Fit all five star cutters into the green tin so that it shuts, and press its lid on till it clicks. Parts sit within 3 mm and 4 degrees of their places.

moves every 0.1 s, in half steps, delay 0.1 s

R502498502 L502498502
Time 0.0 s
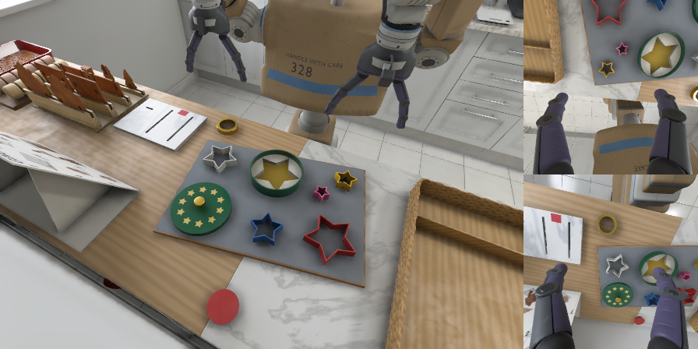C550 R472583403500600500595500470126t500426646i500574647e456515458 L556583359500600500405500530126t500575646i500426647e599518398

hold
B500498499
B499495499
B499493499
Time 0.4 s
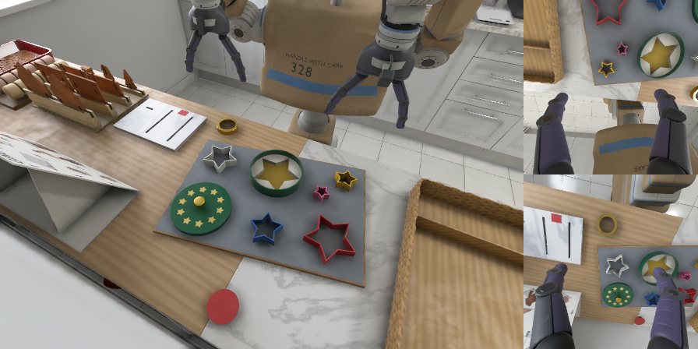C550 R472583403500600500595500470126t500426646i500574647e455515458 L555583359500600500405500530126t500575646i500426647e599518398

B499492498
B499492498
B499491498
B498491498
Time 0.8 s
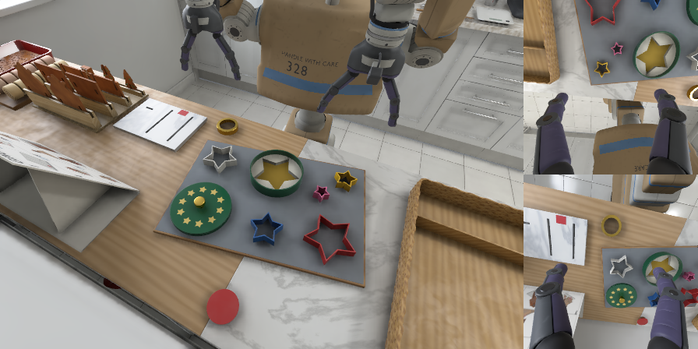C550 R468583406500600500595500469126t500426646i500574647e452515460 L551582361500600500405500531126t500575646i500426647e596518399

B498491498
B499492498
B500494498
hold
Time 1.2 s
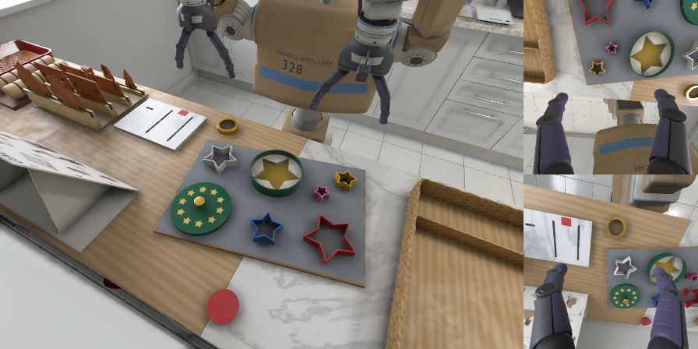C550 R464583408500600500595500469126t500426646i500574647e449515462 L548582362500600500405500531126t500575646i500426647e592518401

B500499500
hold
hold
hold
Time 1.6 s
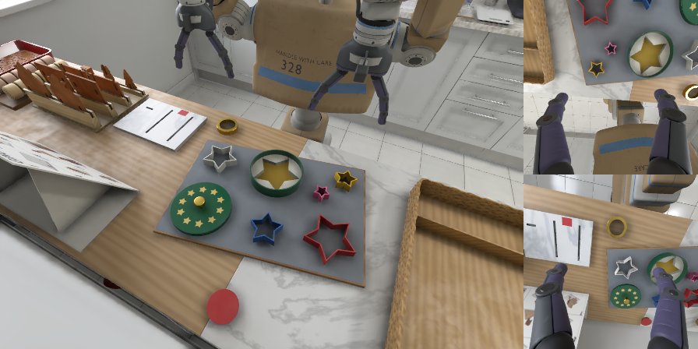C550 R464583408500600500595500468126t500426646i500574647e448515462 L547583362500600500405500531126t500575646i500426647e591518401

hold
hold
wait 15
L502500502t500499500i500501500
L502510498494498501500t500488500i500512500
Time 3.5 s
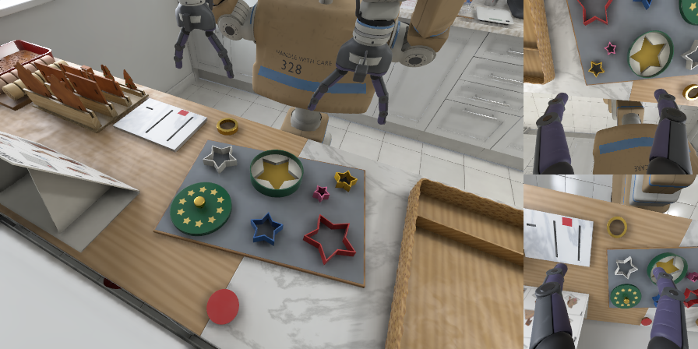C550 R464583408500600500595500468126t500426646i500574647e448515462 L547583363500600500405500531126t500575646i500426647e591518401

L500520492487496505500t500488500i500512500
L499530484479496506500t500490500i500511500
L496542478473494508500t500493500i500511500
L493548475469492510500t500494500i500511500
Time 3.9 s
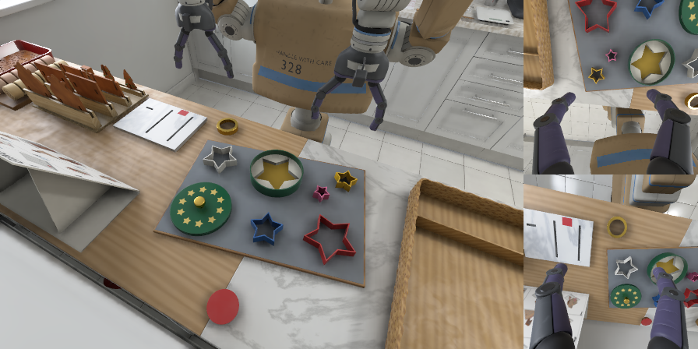C550 R464583408500600500595500468126t500426646i500574647e448515462 L546587360498600491404501529107t500562646i500439647e596519396

L492552473468492511500t500495500i500511500
L493560475467494509500t500494500i500511500
L493568477469494508500t500493500i500511500
L494574481473494508500t500492500i500511500
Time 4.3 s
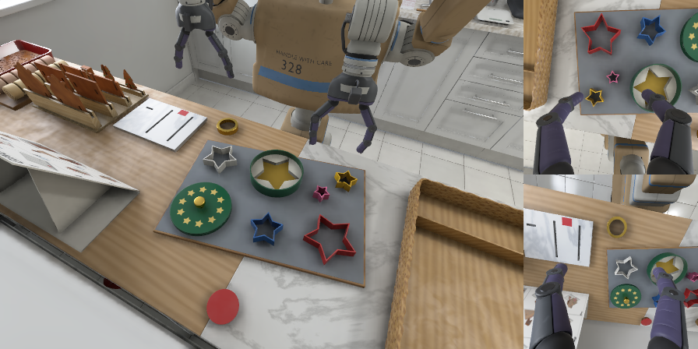C550 R464583408500600500595500468126t500426646i500574647e448515462 L544600353493595468403501524086t500554647i500452647e601523390

L497576484478496504500t500492500i500511500
L498562492486498503500t500492500i500512500
L502542498t500492500i500512500
L502520502t500492500i500506500
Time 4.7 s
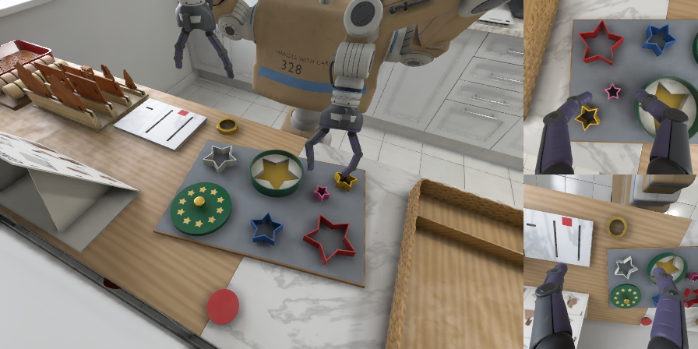C550 R464583408500600500595500468126t500426646i500574647e448515462 L542614349491589455402500520065t500545647i500464647e597529384

L503506504498500500500t500489500i500506500
Lt500488500
Lt500498499i500503499
Lt500491497i500515495
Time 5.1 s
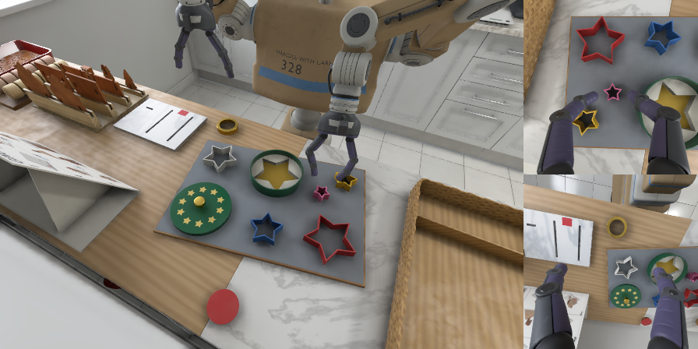C550 R464583408500600500595500468126t500426646i500574647e448515462 L542618349490588453402500520041t500531647i500474647e596530383

Lt500495500i500501500
L502496502t500490498i500511497
L504494501t500500501i500494502
hold
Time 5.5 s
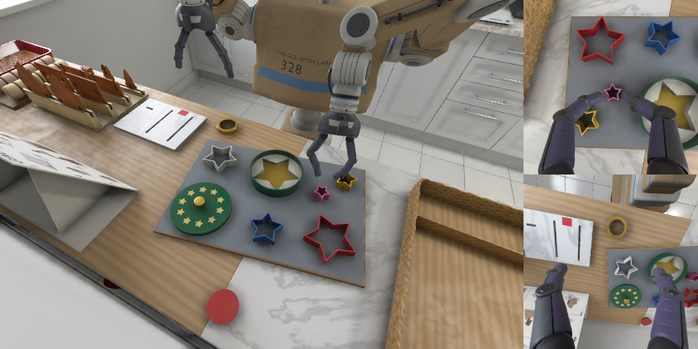C550 R464583408500600500595500468126t500426646i500574647e448515462 L542618349490588453402500520025t500523645i500481645e596530383

hold
hold
hold
L499516504
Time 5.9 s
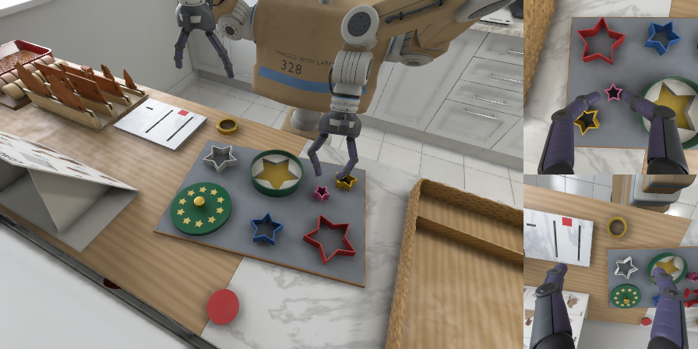C550 R464583408500600500595500468126t500426646i500574647e448515462 L543617349490588453402500520032t500525646i500477647e597530383

L497536505
L496552503
L496560503
L498552502
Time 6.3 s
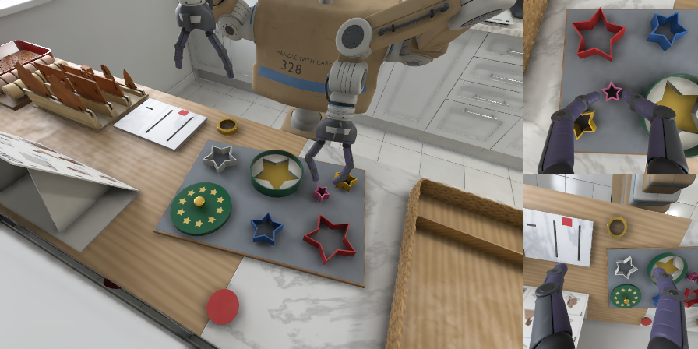C550 R464583408500600500595500468126t500426646i500574647e448515462 L542625349491588453402500520032t500525646i500476647e594534381

L500534502
L503516504
Le498500500
hold
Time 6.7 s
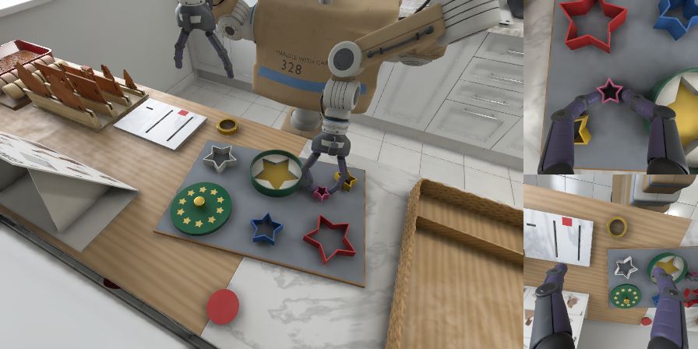C550 R464583408500600500595500468126t500426646i500574647e448515462 L541633350491588453402500520032t500525646i500476647e591539378

hold
Lt500495500i500505500
hold
Lt500495500i500505500
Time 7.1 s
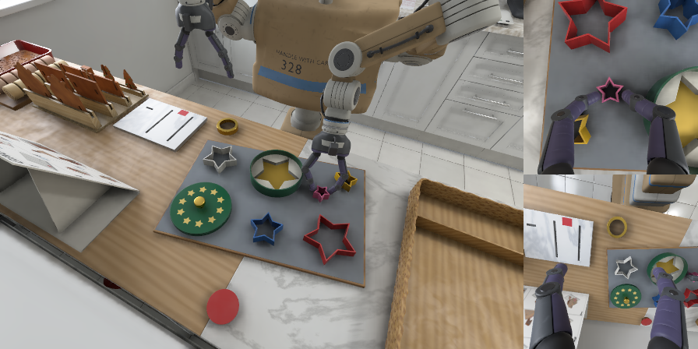C550 R464583408500600500595500468126t500426646i500574647e448515462 L541633350490588453402500520030t500524646i500477647e590539378

Lt500495500i500505500
Lt500495500i500505500
Lt500498499i500505498
Lt500493497i500512495
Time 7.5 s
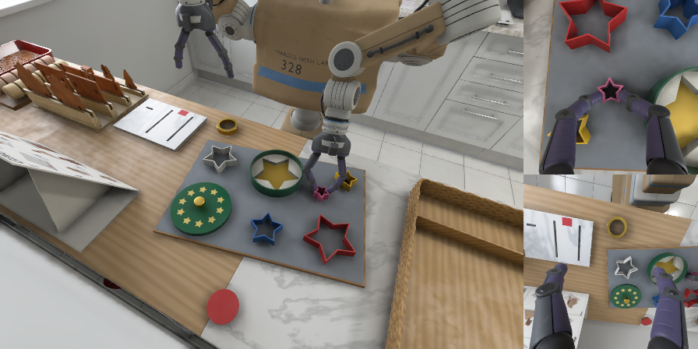C550 R464583408500600500595500468126t500426646i500574647e448515462 L541633350490588453402500520021t500519646i500481647e590539378

Lt500488495i500519492
L502494502t500487495
L502476502t500487495i500519492
L500454502
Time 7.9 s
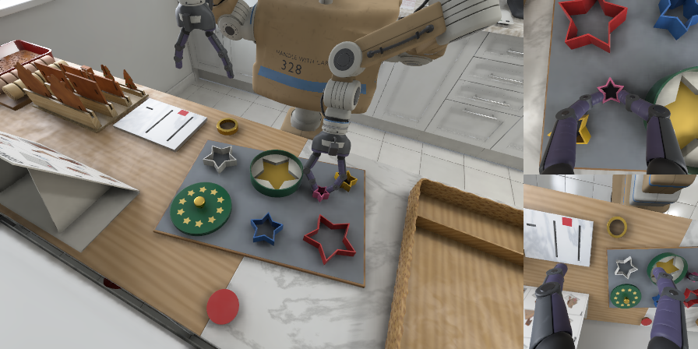C550 R464583408500600500595500468126t500426646i500574647e448515462 L541633350490588453402500520019t500518646i500483646e590539378

L495436505500506500500
L489430508502514500500
L482454514502524500500
L475486517500532500500
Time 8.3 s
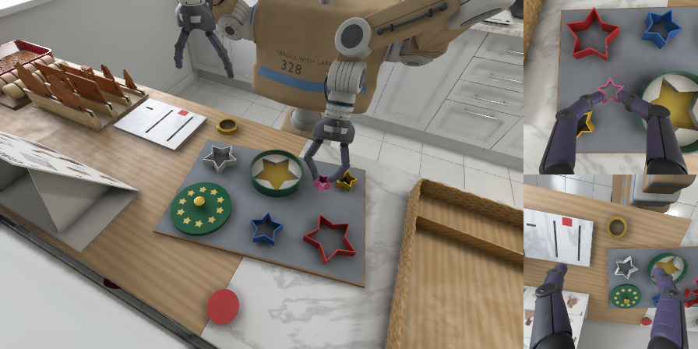C550 R464583408500600500595500468126t500426646i500574647e448515462 L540621351488588454403500525018t500518646i500483646e595532382

L471500518500536500500
L471502518500538500500
L473500518500538502500
L473500518500536502500e511504494
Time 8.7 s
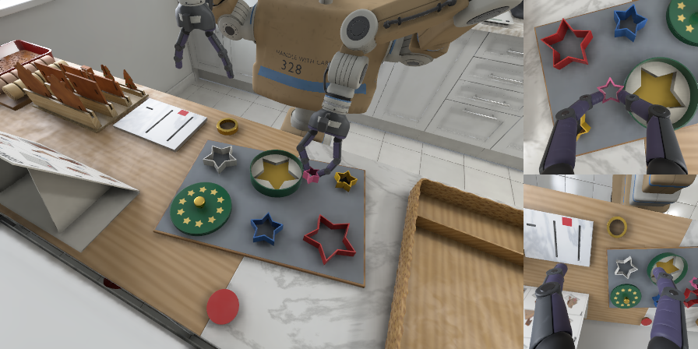C550 R464583408500600500595500468126t500426646i500574647e448515462 L533620354477588459413501549018t500518646i500483646e597532381

L471502518500536500500
L471500518500536500500
L471500520500538502500
L471502518500538502500
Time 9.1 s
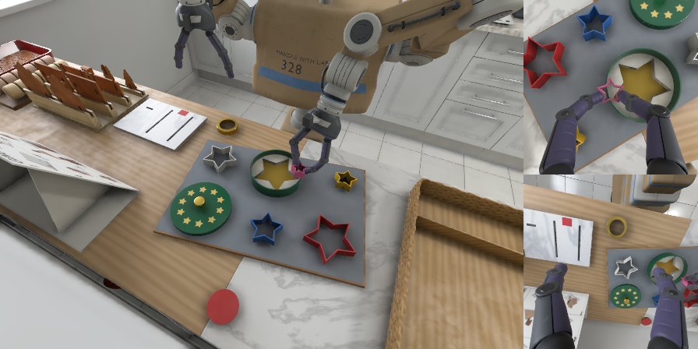C550 R464583408500600500595500468126t500426646i500574647e448515462 L527621358467588466430501571018t500518646i500483646e598533380

L471502518500538502500
L471500518500536500500
L473500518500534500500
L473500516500534502500
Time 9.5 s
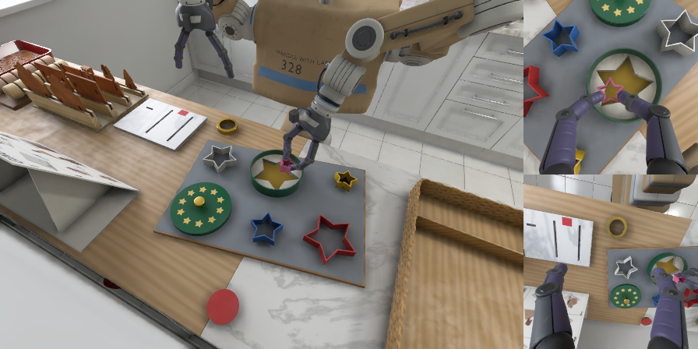C550 R464583408500600500595500468126t500426646i500574647e448515462 L520621362459588477452500588018t500518646i500483646e599536378

L480500514500528502500
L489500508500516500500
L495498505500508500500
hold
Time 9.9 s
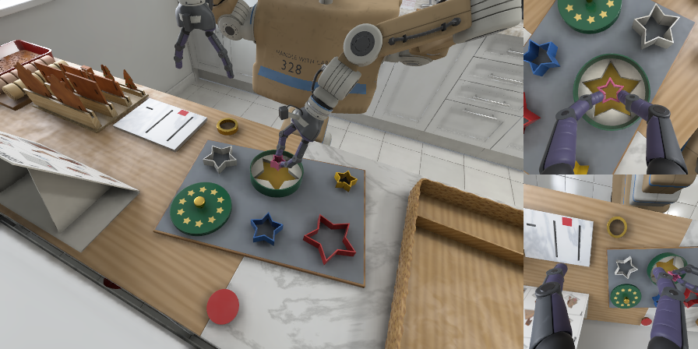C550 R464583408500600500595500468126t500426646i500574647e448515462 L515622365455588486471500596018t500518646i500483646e598538377

L502498502500500502500
hold
hold
L502512500
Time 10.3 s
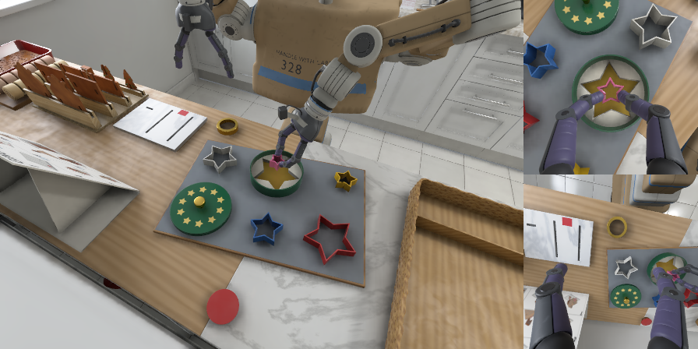C550 R464583408500600500595500468126t500426646i500574647e448515462 L515622365454588487472500596018t500518646i500483646e598538376

L502528500502498498500
L500536500
L500536500
L502530502
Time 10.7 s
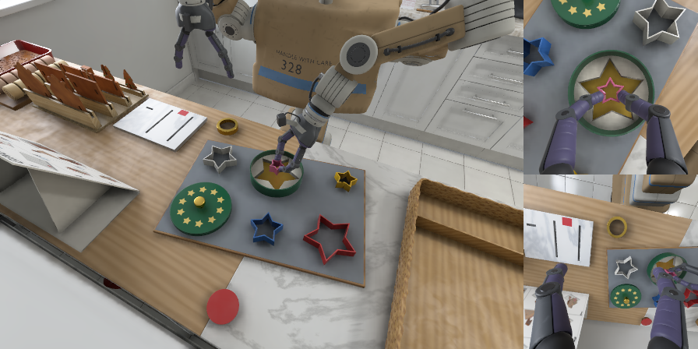C550 R464583408500600500595500468126t500426646i500574647e448515462 L514627365455588487471499596018t500518646i500483646e596541375

L503520504
hold
L502500502
hold
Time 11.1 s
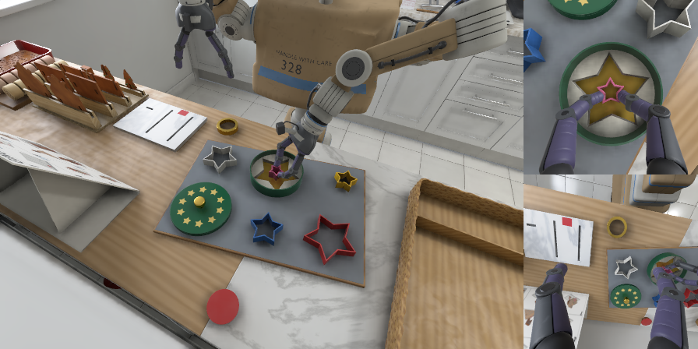C550 R464583408500600500595500468126t500426646i500574647e448515462 L514632365455588487471499596018t500518646i500483646e595544373

hold
L502498502t500494498i500510497
L502496502t500499500i500501500
Lt500502500i500498500
Lt500504500i500496500
Lt500510500i500489500
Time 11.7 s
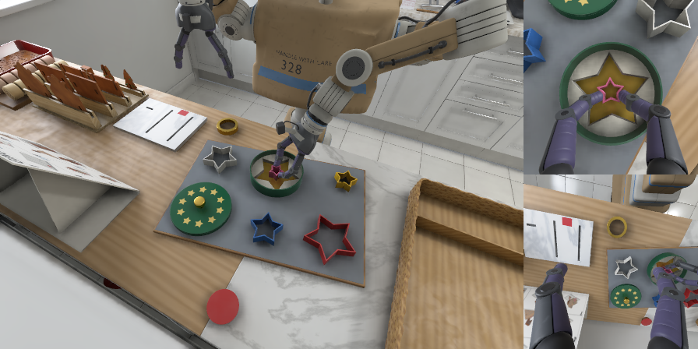C550 R464583408500600500595500468126t500426646i500574647e448515462 L514632365455588487471499596021t500519646i500481647e595544373

L502494502t500510500i500489500
L502480502i500493500
L504462501t500502500
L516446501500498500500
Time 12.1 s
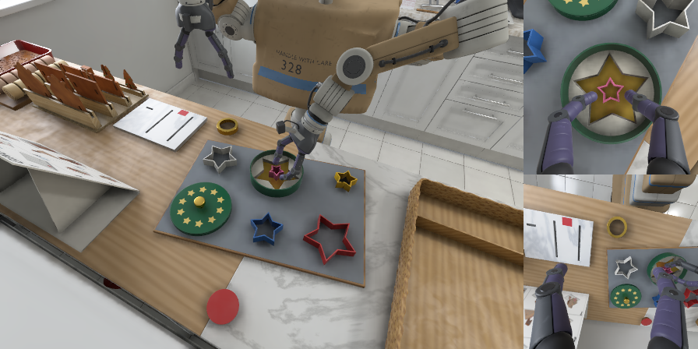C550 R464583408500600500595500468126t500426646i500574647e448515462 L514631365455588487471499596042t500530646i500471647e596543374

L533440499500496498500e532460518
L560460496501492496500e549468512
L584490493501490496500e564486501
L596502490503488495500
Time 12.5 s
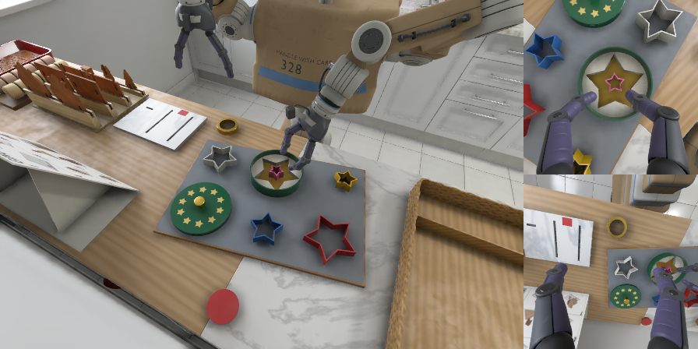C550 R464583408500600500595500468126t500426646i500574647e448515462 L522621364457589485468500595043t500530646i500471647e603536377

L598506490503488493500
L594506493501488494500
L594506493503488493500
L591506494503488493500
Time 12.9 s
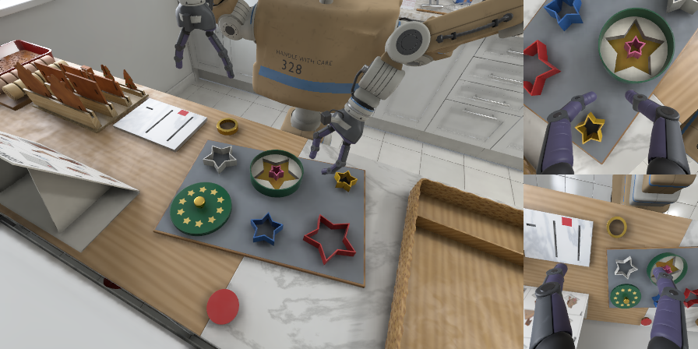C550 R464583408500600500595500468126t500426646i500574647e448515462 L542622362461590483460500591043t500530646i500471647e620535377

L580506494503490495500e558504515
L560502496501492496500
L540500498501494496500
L520500500
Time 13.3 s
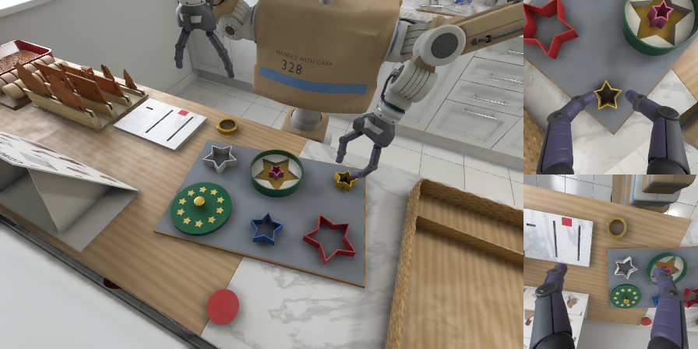C550 R464583408500600500595500468126t500426646i500574647e448515462 L559624360465592481453500588043t500530646i500471647e634536380

hold
hold
hold
hold
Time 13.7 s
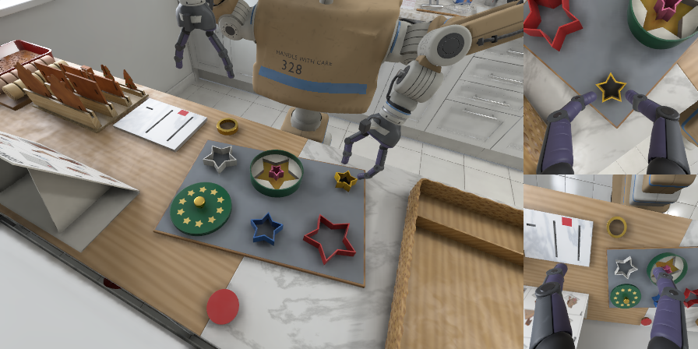C550 R464583408500600500595500468126t500426646i500574647e448515462 L562624359466592481452500588043t500530646i500471647e635536380

hold
L498496502
hold
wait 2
L500518502
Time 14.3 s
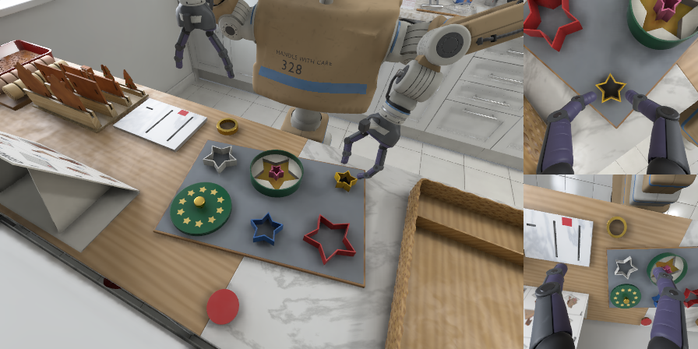C550 R464583408500600500595500468126t500426646i500574647e448515462 L562624359467592481452500587043t500530646i500471647e635536380

L500538502500500502500
L500540502e497534476
L501534504e499534478
L501518504e499524486
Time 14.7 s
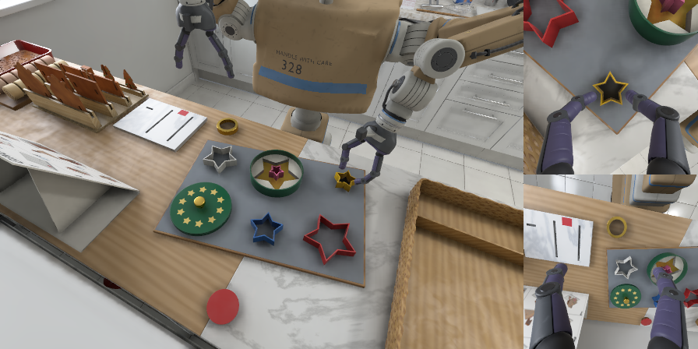C550 R464583408500600500595500468126t500426646i500574647e448515462 L562629359466592482452500588043t500530646i500471647e634541377

L500504502498500500500e501512494
hold
hold
Lt500495500i500505500
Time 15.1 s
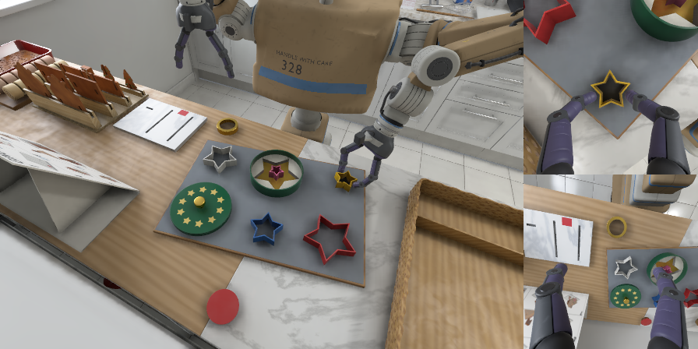C550 R464583408500600500595500468126t500426646i500574647e448515462 L562633359466592481452500587043t500530646i500471647e635544375

hold
Lt500495500i500505500
Lt500495500i500505500
Lt500495500i500505500
Lt500498499i500505499
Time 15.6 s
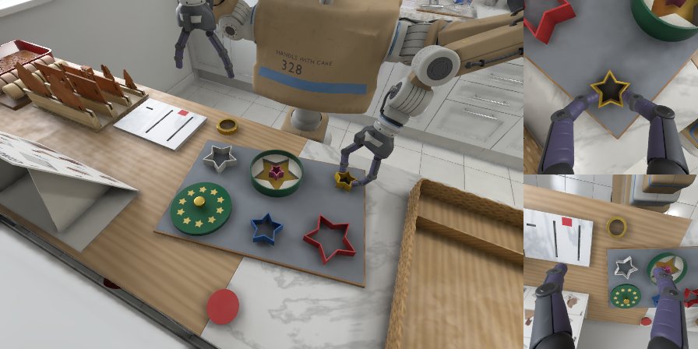C550 R464583408500600500595500468126t500426646i500574647e448515462 L562633359466592481452500587032t500524646i500476647e635544375

Lt500493497i500512496
Lt500488496i500519493
L501494504t500487496i500519493
L501478504t500487496i500519493
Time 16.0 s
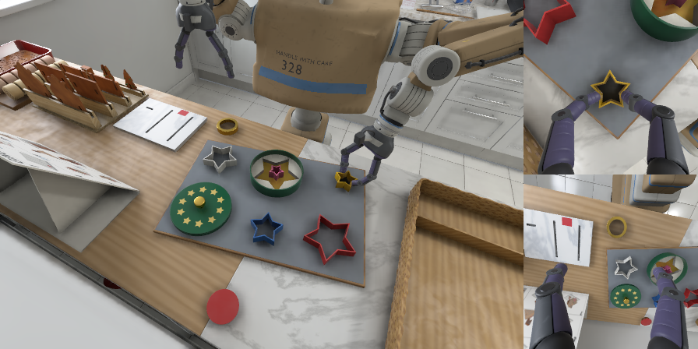C550 R464583408500600500595500468126t500426646i500574647e448515462 L562633359466592481452500587029t500523646i500477646e635544375

L498460502
L490442502
L478434504500502500500
L446452507500508500500
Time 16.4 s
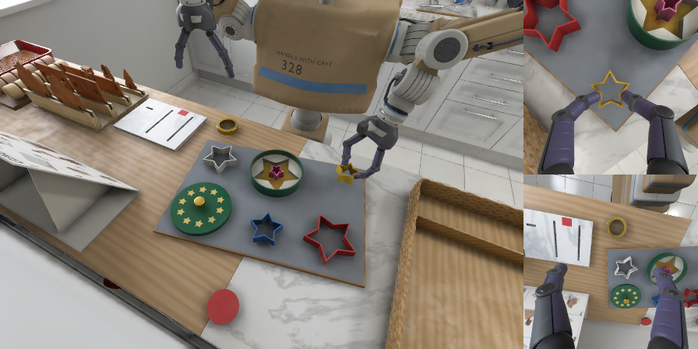C550 R464583408500600500595500468126t500426646i500574647e448515462 L560624360466592481452500588029t500523646i500477646e635540378

L418480509500510500500
L404498512500512500500e405490485
L402502512500512500500
L402504512500512500500
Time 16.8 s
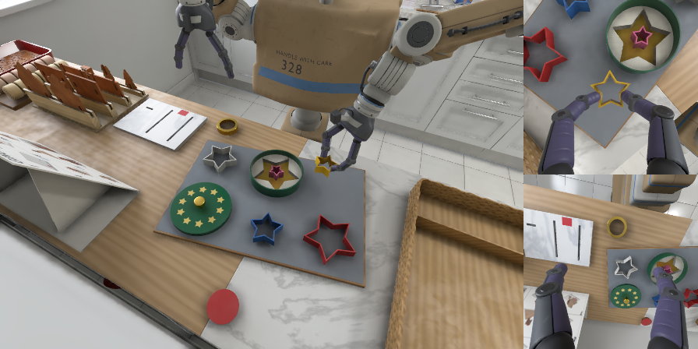C550 R464583408500600500595500468126t500426646i500574647e448515462 L543620362465592484459500591029t500523646i500477646e622535377

L403504514498514502500
L411502512498512502500
L418502511498510502500
L438502507498508502500
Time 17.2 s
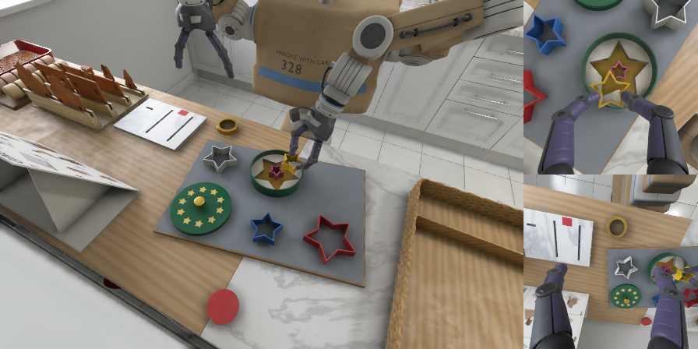C550 R464583408500600500595500468126t500426646i500574647e448515462 L524621364464592487466500594029t500523646i500477646e602537376

L460500506498506500500
L482498504
L496498503
L502498502500500502500
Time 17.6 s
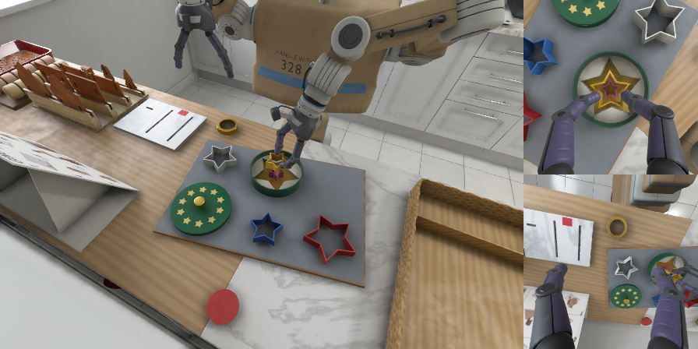C550 R463583408500600500595500468126t500426646i500574647e448515462 L514622365464592488471501596029t500523646i500477646e593538378

hold
L502500500
L504512499500500502500
L504528499
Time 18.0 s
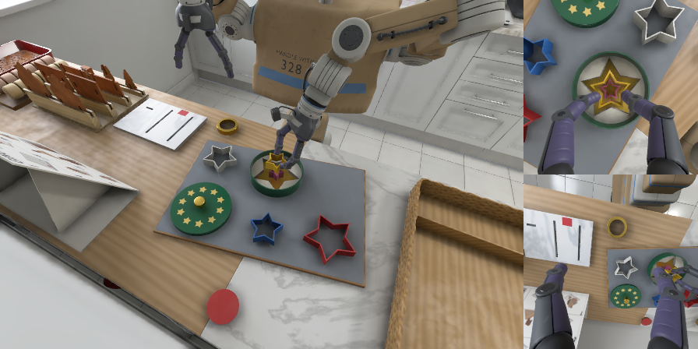C550 R464583408500600500595500468126t500426646i500574647e448515462 L514622365463592489471500596029t500523646i500477646e593539378

L504534499500498502500
L504536501
L503530504
L503520504
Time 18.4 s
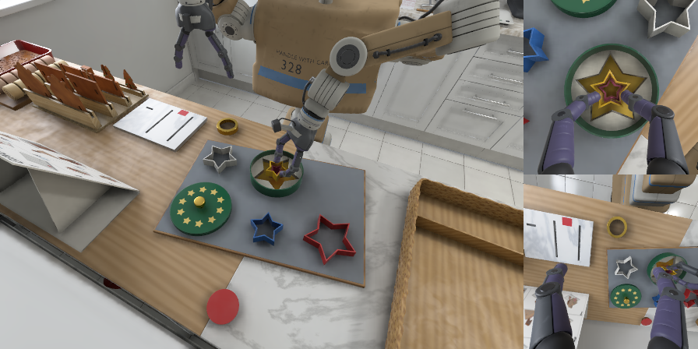C550 R464583408500600500595500468126t500426646i500574647e448515462 L514629365462592489470499595029t500523646i500477646e592543375

L502508502
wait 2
L502498502t500493498i500510497
Lt500499500i500501500
Lt500502500i500498500
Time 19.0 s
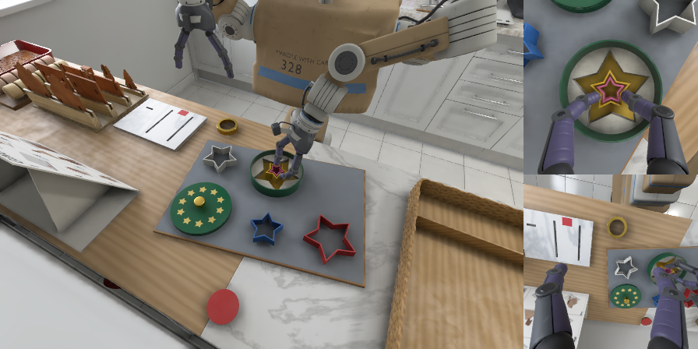C550 R464583408500600500595500468126t500426646i500574647e448515462 L514632365462592489470499595031t500524646i500476646e592545374

Lt500504500i500496500
Lt500511500i500490500
L502494502t500511500i500490500
L502476502t500507500
L502456498t500502500
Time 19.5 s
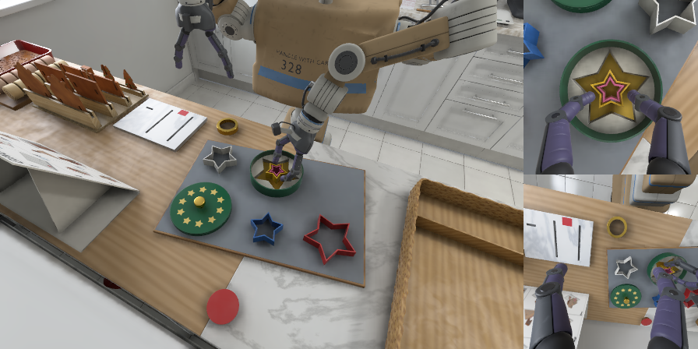C550 R464583408500600500595500468126t500426646i500574647e448515462 L515632365462592489470499595051t500535646i500467646e592545374

L498444480498494502500
L493444458497486505500e503478514
L490468433496476509500e495498503
L486494413494470511500e488520492
